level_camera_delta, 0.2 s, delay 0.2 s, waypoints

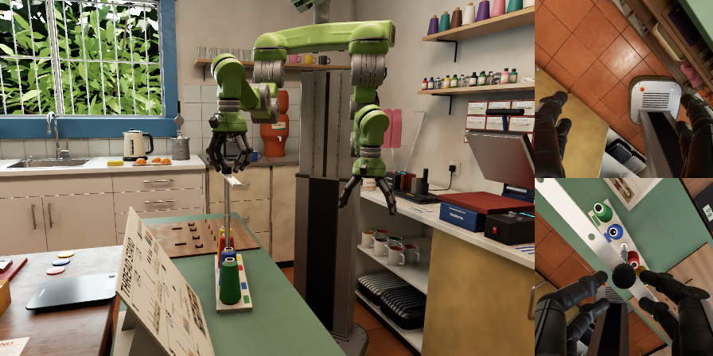R -102 150 976, 0 100 0, -93 0 37, 36, tips 19 -26 147, 18 26 147, -18 26 147, -18 -26 146. L 301 277 1039, 0 100 0, -88 0 48, 126, tips 18 74 147, 18 -74 147, -18 -74 147, -18 74 147. Base. Camera 484, 0 18 98, 100 -1 0

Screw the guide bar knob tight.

R501500500500501500488t500507500i500493500m500493500r500505500 L499500500500500500500 B500499500
